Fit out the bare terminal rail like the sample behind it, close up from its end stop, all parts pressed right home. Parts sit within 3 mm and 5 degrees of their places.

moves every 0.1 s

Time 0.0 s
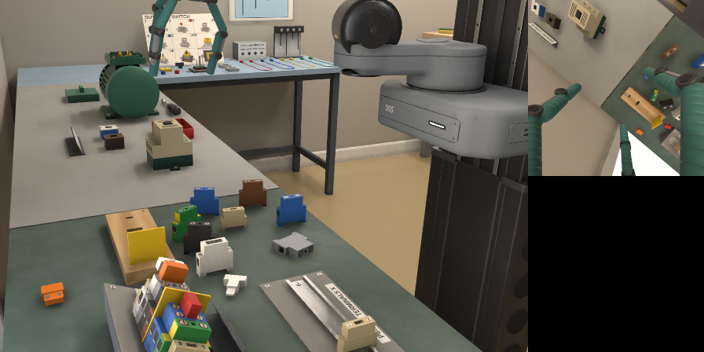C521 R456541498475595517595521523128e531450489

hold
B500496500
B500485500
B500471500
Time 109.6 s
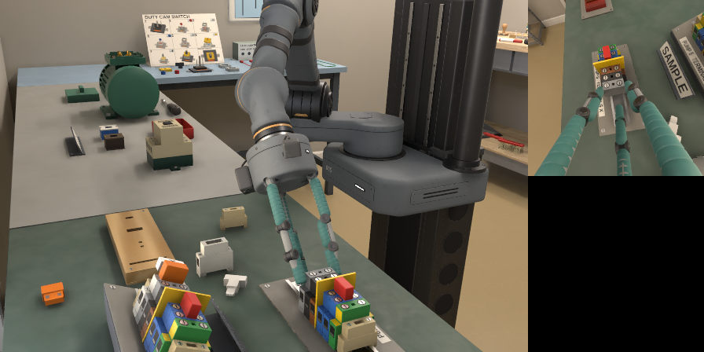C521 R518600414526575439435467431047e511511504

R500516500505500502500
hold
hold
R500514500504500501500
R500512500
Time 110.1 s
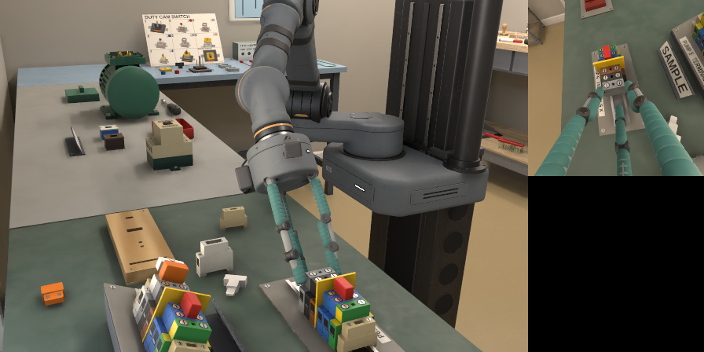C521 R518600414525576440435467431047e511511504

R500508500503500501500
R500504500502500500500
R500501500
R500500500501500500510
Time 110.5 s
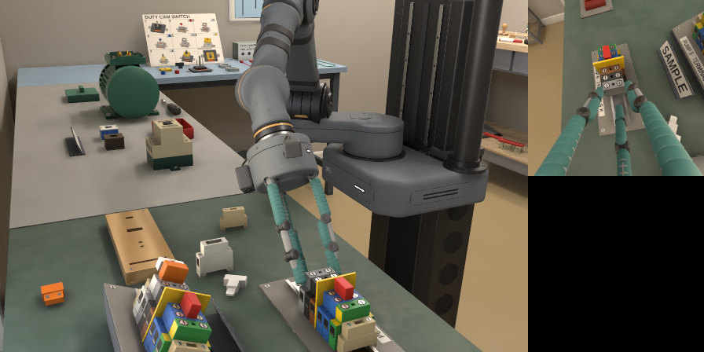C521 R518600414525576441435467431047e512510505

R500499500500500500509
hold
hold
hold
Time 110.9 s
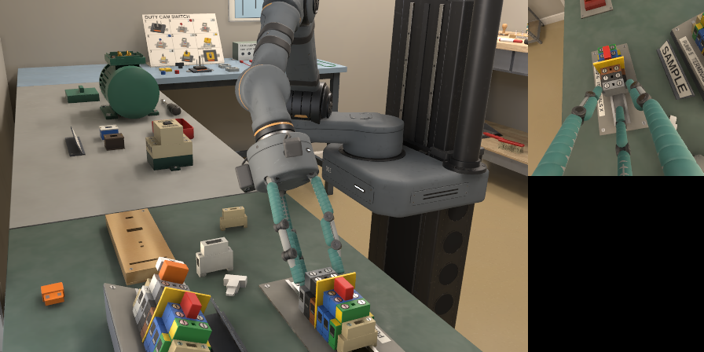C521 R517600414525576441435467431056e512510505

hold
R499497501
R499494502
R498488504
R497484505501501499500
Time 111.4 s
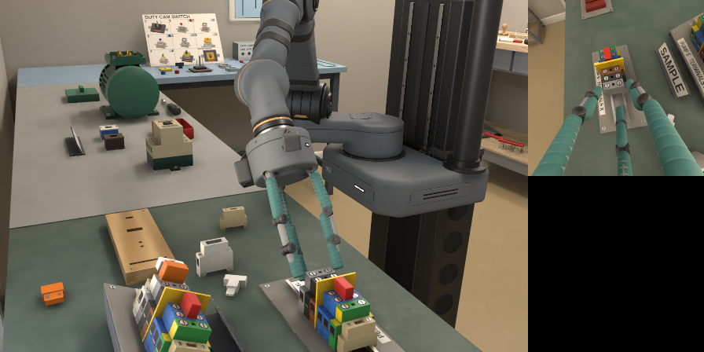C521 R517598414525576441435467431056e512508506

R494482507501503497500
R491483509501504496500
R486486511501507494500
R484490511502509491500
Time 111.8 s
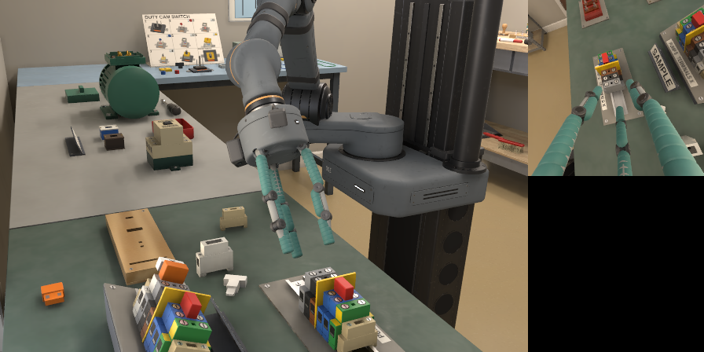C521 R513590418526576440429472435056e511505512

R481494511502511489500
R479497511502512489500
R478498512502512488500
R479499511502512488500
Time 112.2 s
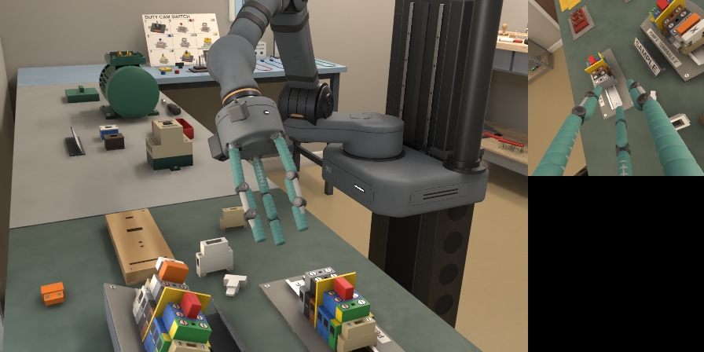C521 R505588423528573437415487448056e508505516

R478499511502512488500
R479499512502512488500
R478498512503512487500
R479498512503511487500
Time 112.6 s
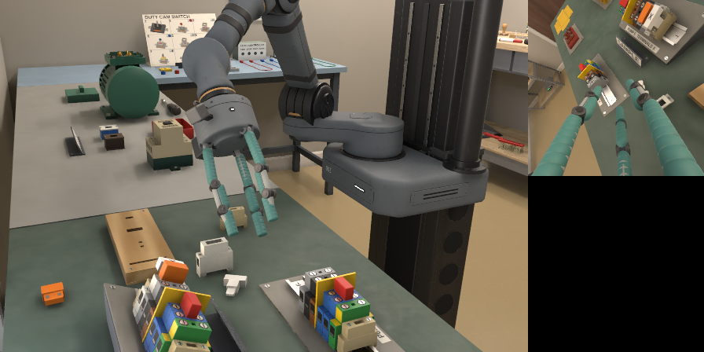C521 R495587428529570435407506464056e503506519

R479498511503511488500
R479499512502511488500
R479499512502511487500
R480499511503511488500
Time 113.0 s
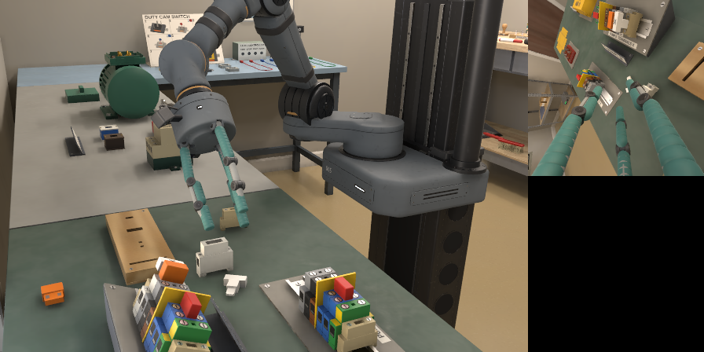C521 R486586433531566432405525481056e498507521

R483498508503509490500
R487499507502507492500
R491500505501505494500
R494499503501503496500
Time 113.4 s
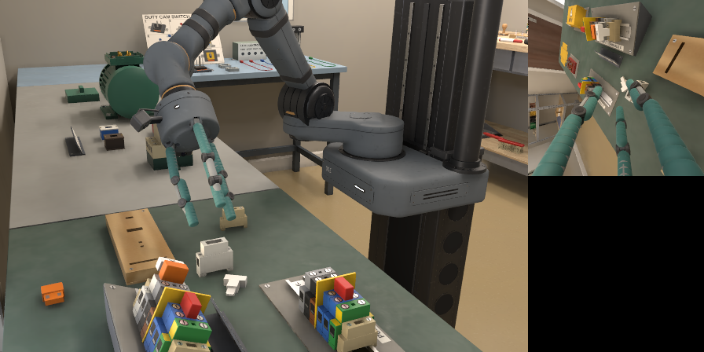C521 R480586437532564431408537492056e494508523

R497499501
hold
hold
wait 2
R501503499
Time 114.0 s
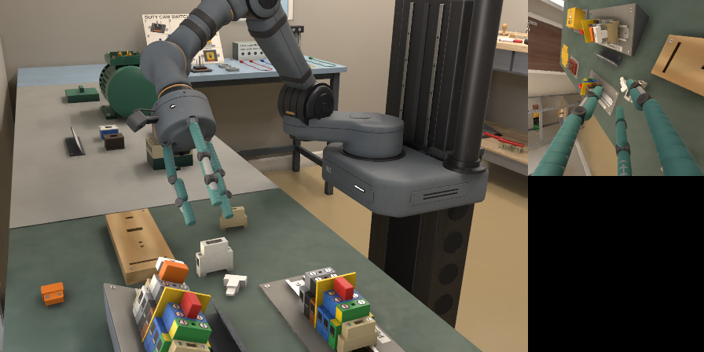C521 R479586437532564431408539493056e494508523

R501506498
R502509497500501501500
R502512496
R503515495
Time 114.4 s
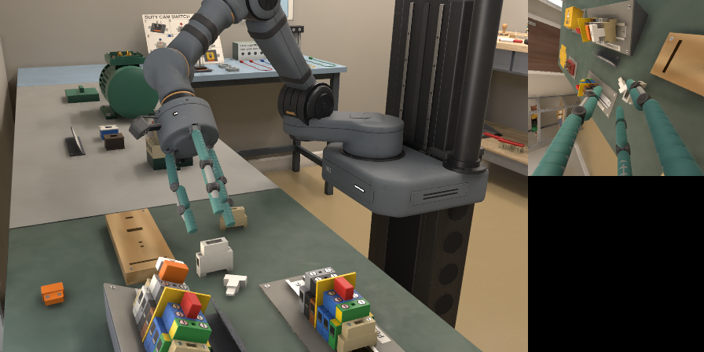C521 R480589436531565430408538494056e493509521

R503516495499500501500
R502513496
R501509497
R501506498
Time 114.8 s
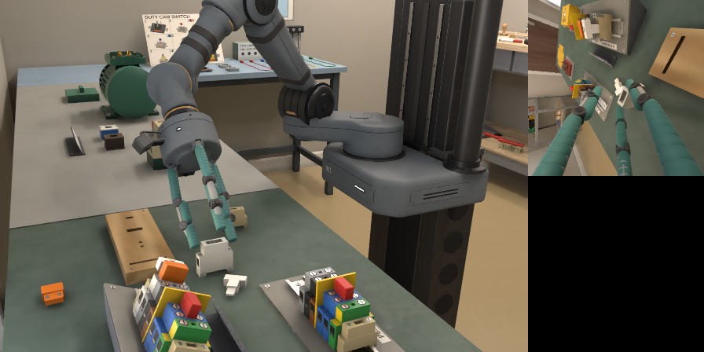C521 R481595434531564430407537494056e492511519

hold
hold
R500500500
R500500500500500500478
hold
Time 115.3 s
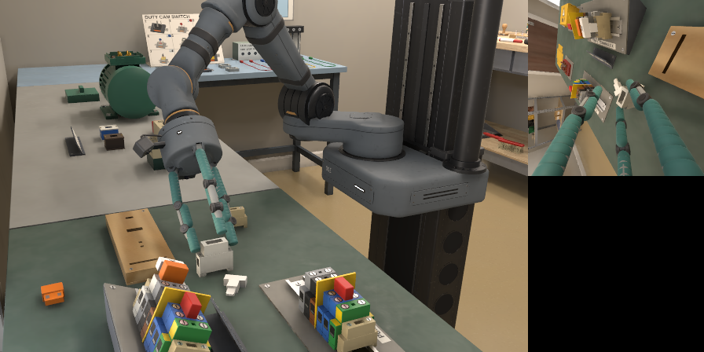C521 R481596433530564430407537494056e492512518

R500500500
hold
hold
hold
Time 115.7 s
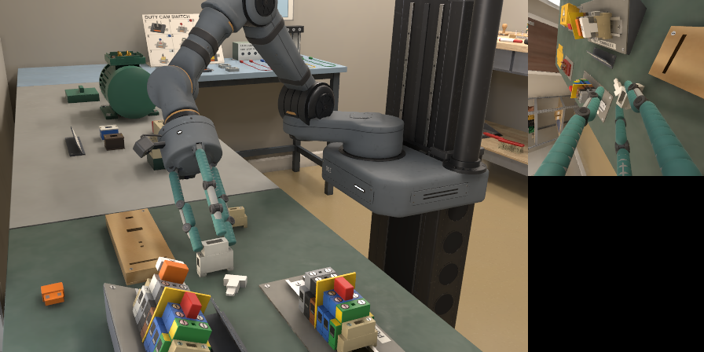C521 R481596433531564430407537494047e492512518

hold
hold
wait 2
R500498500
R500494500
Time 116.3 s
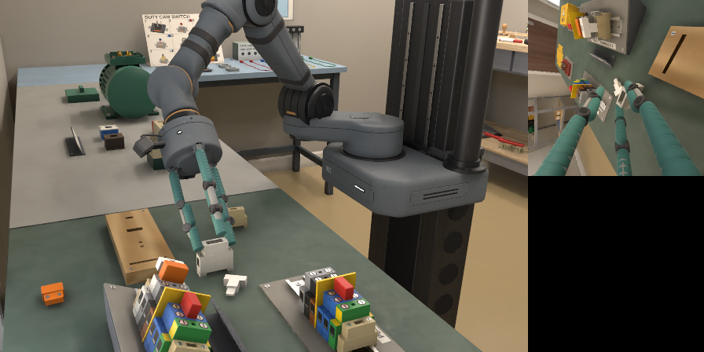C521 R481596433531564430407537494047e492512518

R502490498
R506487497
R513485493
R519485490
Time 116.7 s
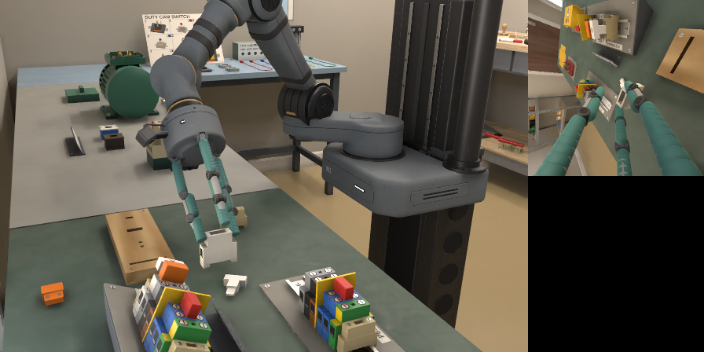C521 R484590432530564430407537494047e495509519

R527488485
R533491482500501500500
R538496479
R540499478e518499492
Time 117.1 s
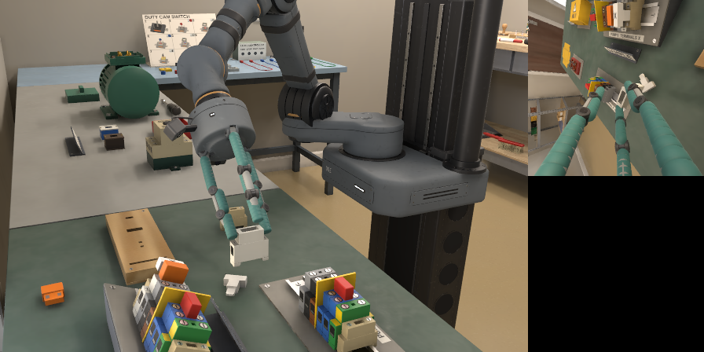C521 R497586425530565430407537495047e503505517

R539503479e516500490
R537504481500501499500
R531505483
R524506487
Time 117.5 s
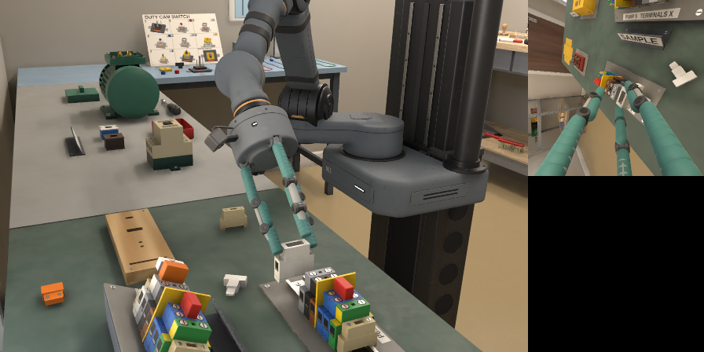C521 R513588416529565430407537496047e510505512

R515504492
R509503495
hold
hold
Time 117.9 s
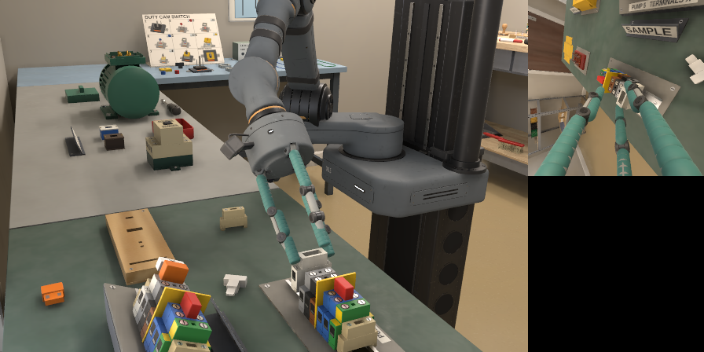C521 R517590413529565430407538496047e511505510

hold
R500500500
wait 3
R500502499
R501504497
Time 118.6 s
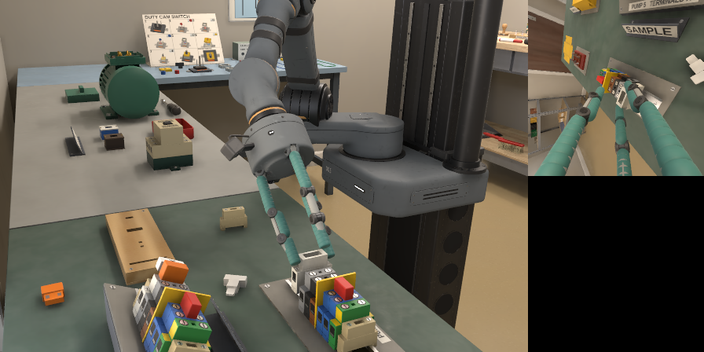C521 R518590413530565430407538496047e511506509

R502507496
R502509496
R501510497500500501500
R500510498
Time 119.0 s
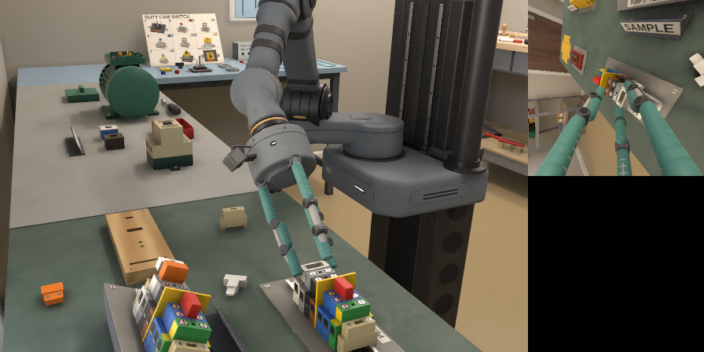C521 R518594411529565430407537496047e511508507

R500511499501501501500
R500513500502500501500
R500515500503500501500
R500517500
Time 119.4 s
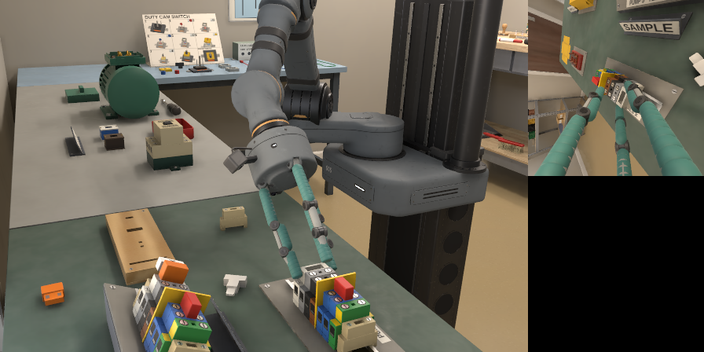C521 R518595412529564429407537496047e511508506

hold
hold
R500514499
R500512499
R500508500502500501500
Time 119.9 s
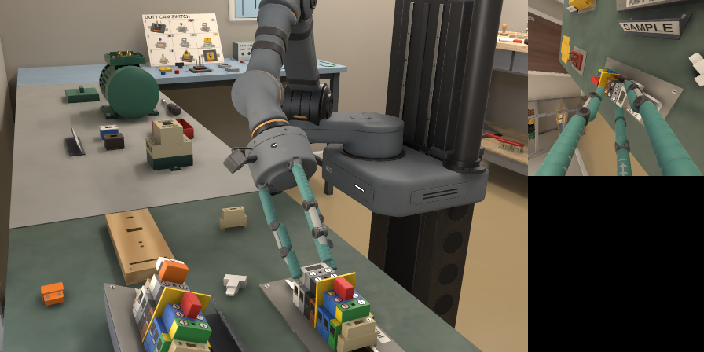C521 R518595412529565429407537496047e511508506

R500503500501500500500
R500501500500500500500
R500499500500500500510
R500499500500500500509
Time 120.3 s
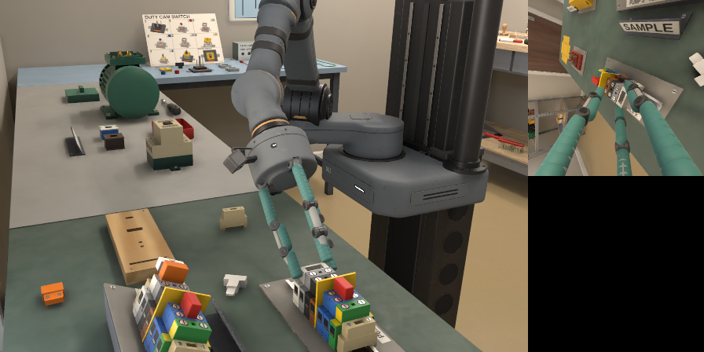C521 R518594411529565429407537496049e511508507

hold
hold
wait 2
R499497501
R499493503
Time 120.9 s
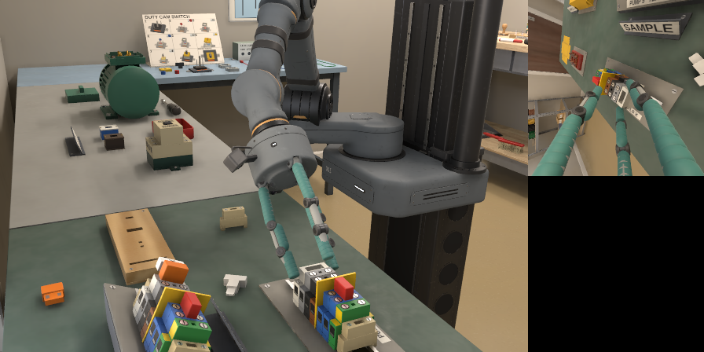C521 R518594412529565429407537496056e511507507

R498488506
R496485509
R492484517
R488485524
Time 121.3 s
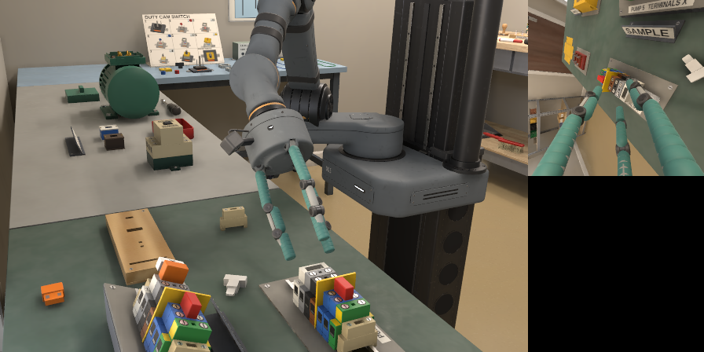C521 R516588416528565429407537496056e512504513

R483490533500501500500
R480495539
R477500544500501499500
R476503546500502499500
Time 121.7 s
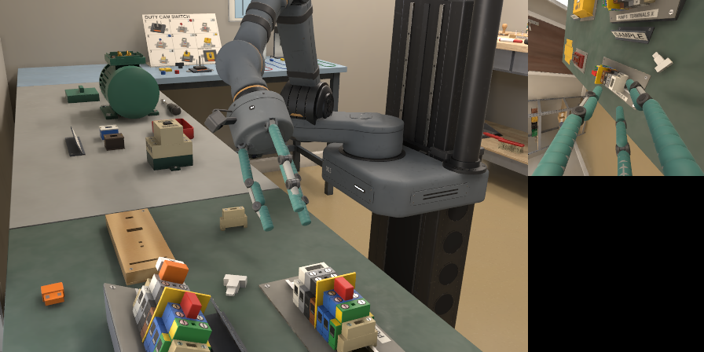C521 R510585430527564428407537497056e511501526

R475504547501502500500
R476504547501501500500
R476504548501501500500
R475504548
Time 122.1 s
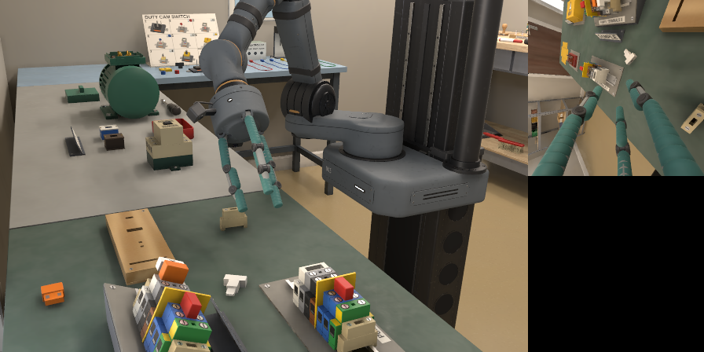C521 R499586450526564428407537500056e510500539

R475504547500501500500
R477505544501502499500
R480504538
R484502531501501500500
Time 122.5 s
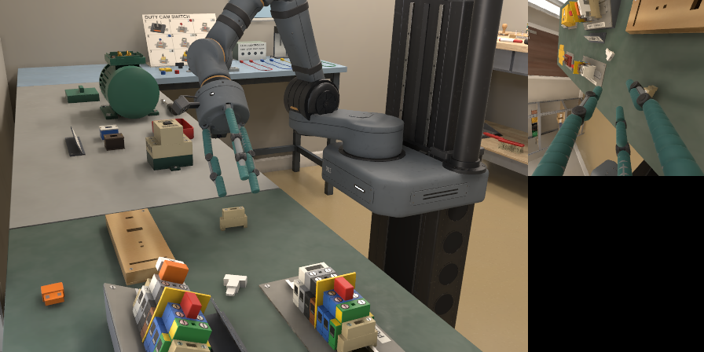C521 R488588471524564427407538503056e508500548

R489502521e497504513
R493501513
R497501506500500500500
hold
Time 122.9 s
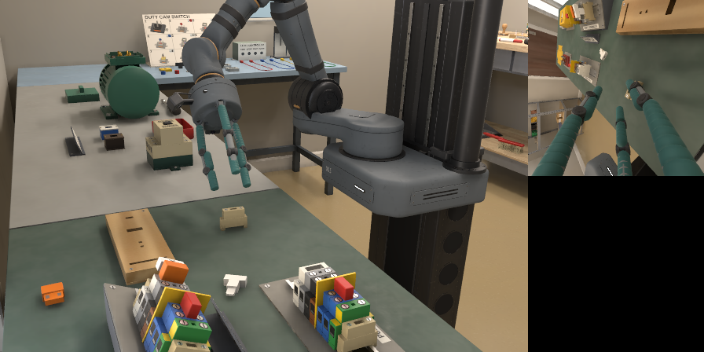C521 R485588478523564427407538504056e507501553

hold
hold
hold
R500502499
R500505498
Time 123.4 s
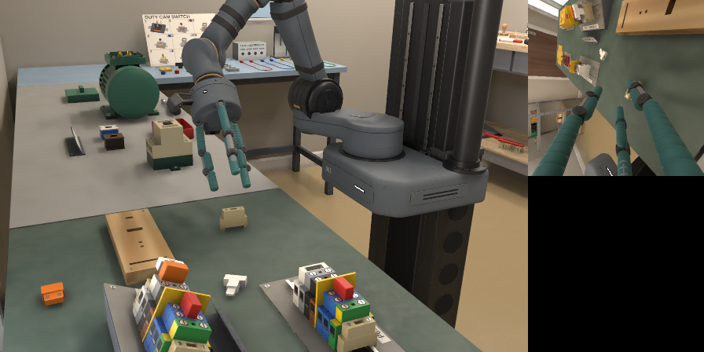C521 R485588478523564427407538504056e507501552

R501510496
R501514495
R501516495
R501516495
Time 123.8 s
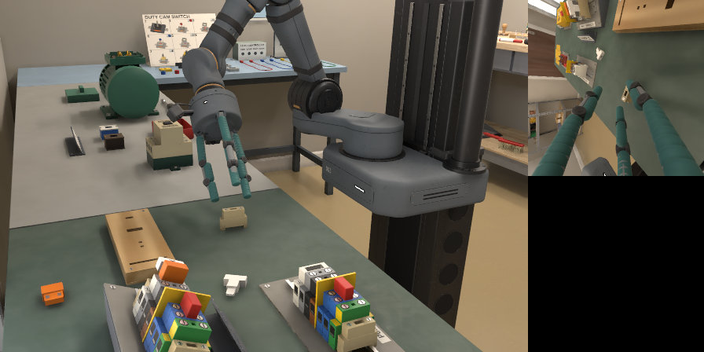C521 R485594476524564427407538504056e503503550

R501513496
R501510497
R501506498
R501503499
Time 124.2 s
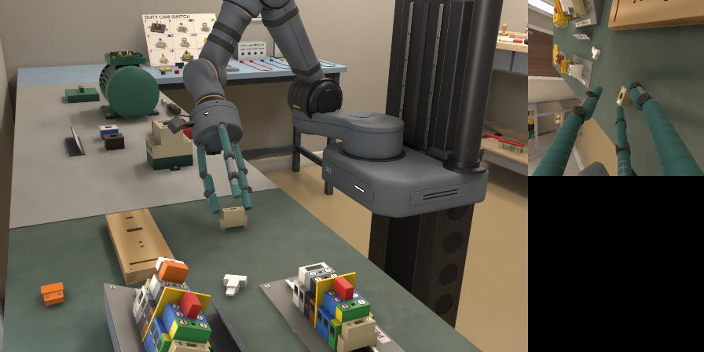C521 R486598474523564427407538504056e501505547

hold
R500500500
R500500500501500500478
hold
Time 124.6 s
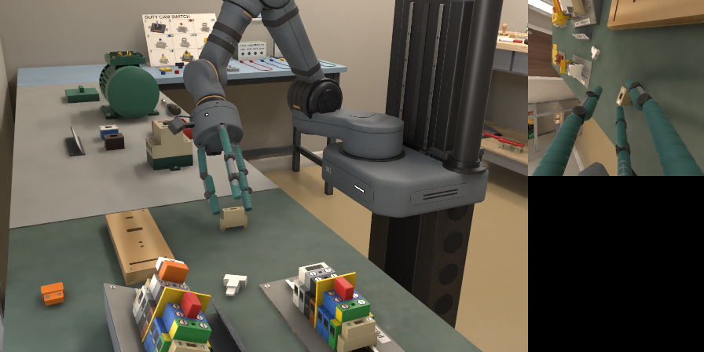C521 R486598474523565428407538504054e501505547

R500500499500500500500
hold
R500500500
hold
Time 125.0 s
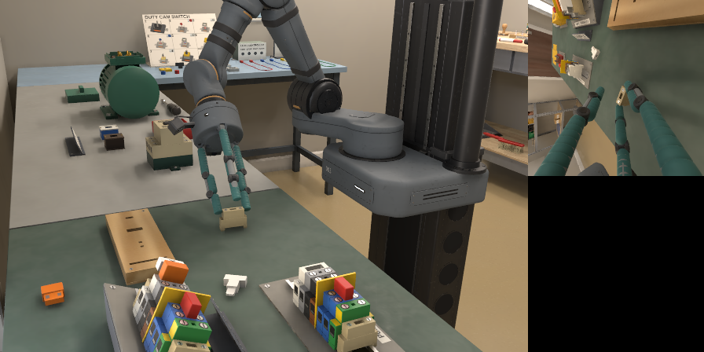C521 R486599474523565428407538504047e501505547

hold
hold
R500497500
R500493499
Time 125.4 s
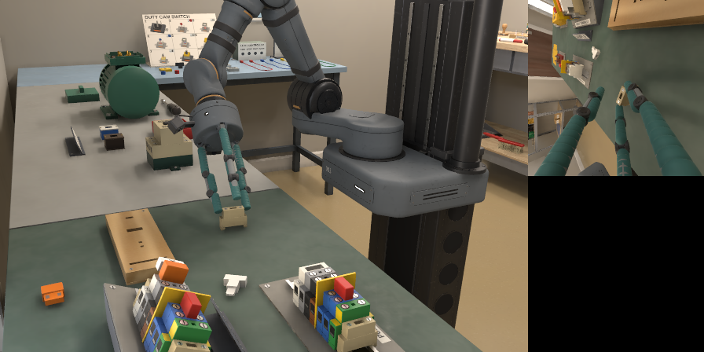C521 R486598474523565428407538504047e501504547

R502489496
R505486491
R509484483500499500500
R514484475
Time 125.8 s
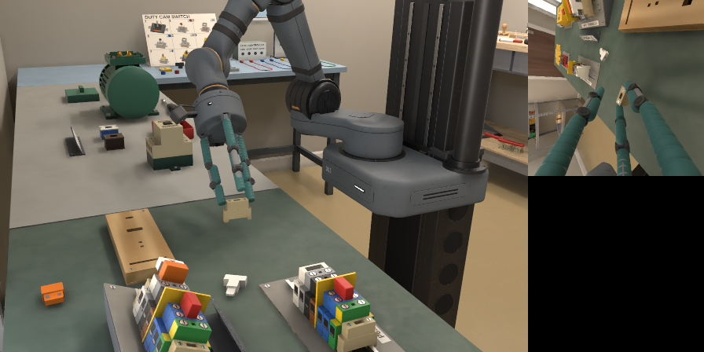C521 R488592469524565428407538503047e505502547

R518488465500498500500
R522493458499498500500
R524497454499498500500
R526499452499498500500
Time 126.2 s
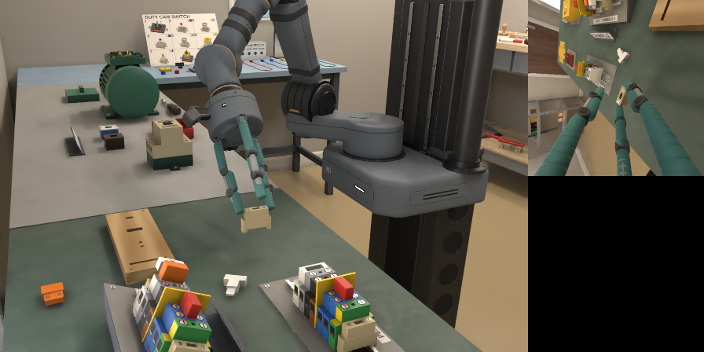C521 R498589451526565429407538500047e508501538

R526500451500498500500
R526502452500498500500
R524504453
R523505456499499500500
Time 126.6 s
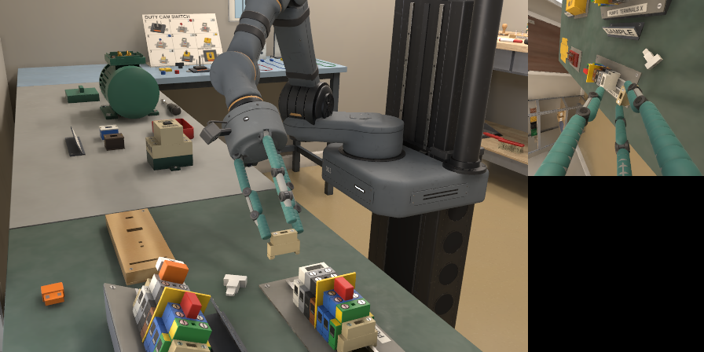C521 R508590433528565430408538498047e509502523

R520505463499498500500
R515505470
R510504480
R506502489500500500500e501505493
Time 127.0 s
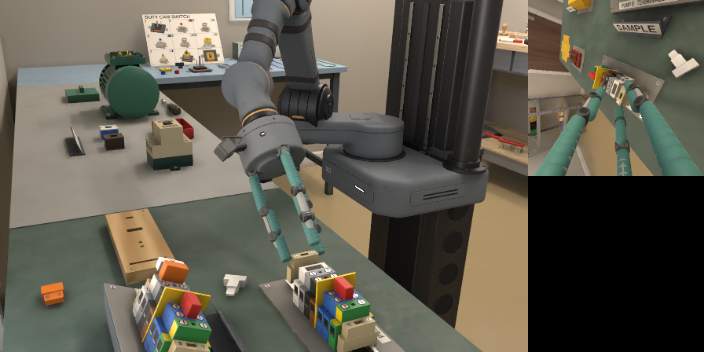C521 R515592419530565430408538496047e510505512

R502500495
R500500499
hold
hold
hold
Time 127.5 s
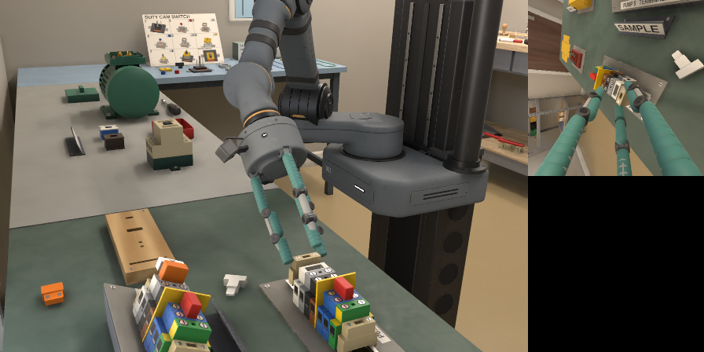C521 R515592418530565430408538496047e510506512

R500503499
R501505498
R502508497
R502510497499500501500
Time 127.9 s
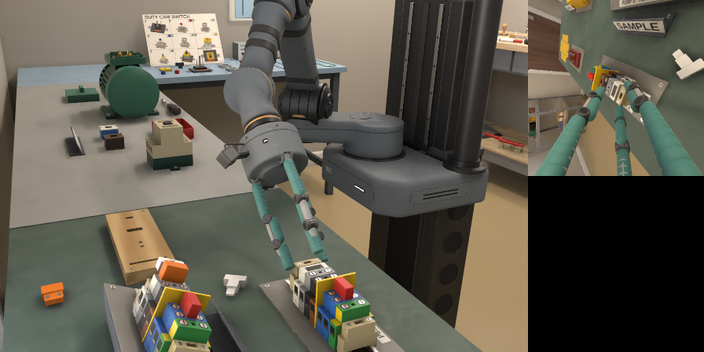C521 R516595417530565430408538496047e510507510

R501511497
R500511498501500501500
R500511499
R500514500502500501500
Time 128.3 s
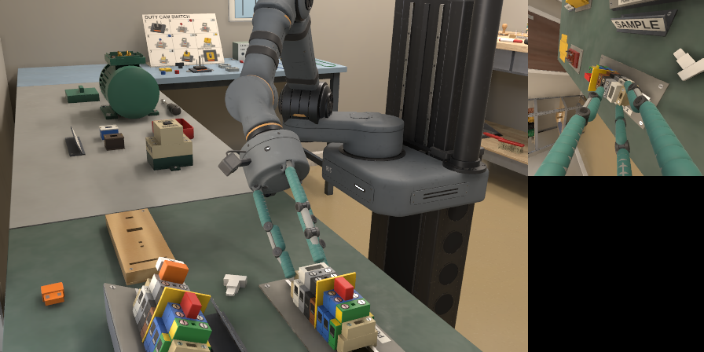C521 R516597416529564429407537495047e509508508

R500516500503500501500
R500517499
hold
hold
R500515500
